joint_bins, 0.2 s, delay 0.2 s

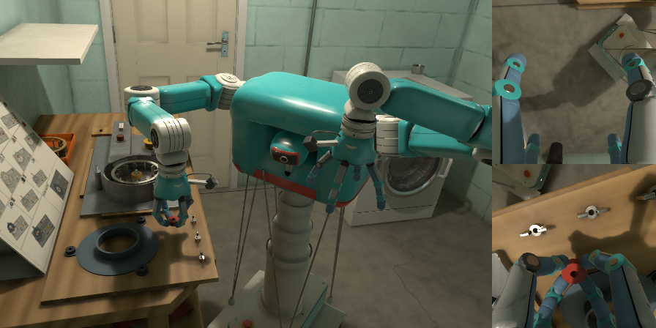R joints 93 34 -68 79 -88 96 -101, 517 -84 54, 1 0 -100, 97 -24 1, 21, tips 0 -17 122, 17 0 121, 0 17 121, -17 0 121. L joints 105 75 -65 109 -62 105 -27, 394 262 209, 0 0 -100, 0 -100 0, 126, tips 0 73 123, 73 0 123, 0 -73 123, -73 0 123. Torso joints 339. Base. Camera 1054 435 603, -75 -46 -47, -55 83 6

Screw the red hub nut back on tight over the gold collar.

137 149 128 143 143 133 103 12 128 128 128 128 128 128 128 128 128 128 128 128 128 128 128 128 128 128 128 255 128 128 128 128 128 128 128 128 128 128 128 128 128 128 128 128
